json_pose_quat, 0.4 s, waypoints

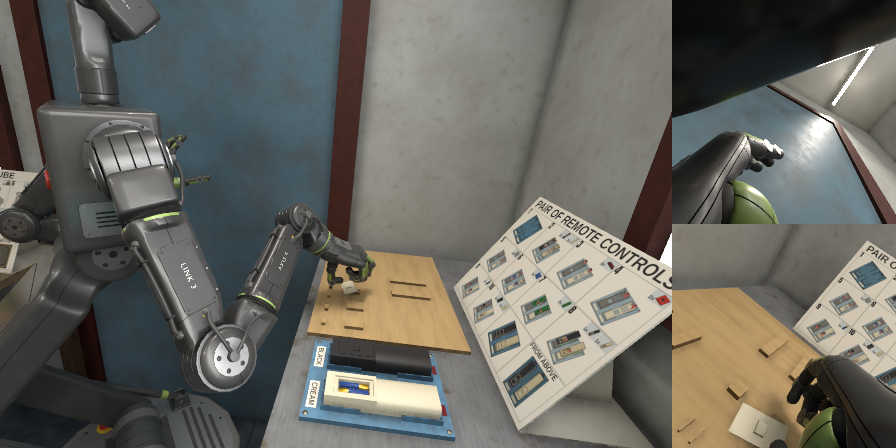R 458 -266 35, 24 2 -97, 88 -42 21, 22, tips 16 21 106, 17 73 108, 6 43 74, -10 40 66, -21 39 60. L 218 148 264, 84 -23 49, 44 -24 -86, 96, tips 15 12 123, 21 -106 124, 4 -106 125, -13 -107 122, -28 -104 102. Base. Camera -17 -821 435, 56 76 -33, 81 -58 8
{"right": {"position": [0.458, -0.266, 0.035], "rotation": [0.057, 0.834, 0.537, 0.108], "gripper": 0.022, "thumb": [0.016, 0.021, 0.106], "index": [0.017, 0.073, 0.108], "middle": [0.006, 0.043, 0.074], "ring": [-0.010, 0.040, 0.066], "little": [-0.021, 0.039, 0.060]}, "left": {"position": [0.218, 0.148, 0.264], "rotation": [0.483, -0.326, 0.383, -0.717], "gripper": 0.096, "thumb": [0.015, 0.012, 0.123], "index": [0.021, -0.106, 0.124], "middle": [0.004, -0.106, 0.125], "ring": [-0.013, -0.107, 0.122], "little": [-0.028, -0.104, 0.102]}, "base": [0.000, 0.000, 0.000]}

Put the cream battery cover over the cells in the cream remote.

{"right": {"position": [0.460, -0.259, 0.012], "rotation": [0.058, 0.834, 0.538, 0.108], "ring": [-0.010, 0.041, 0.066]}}
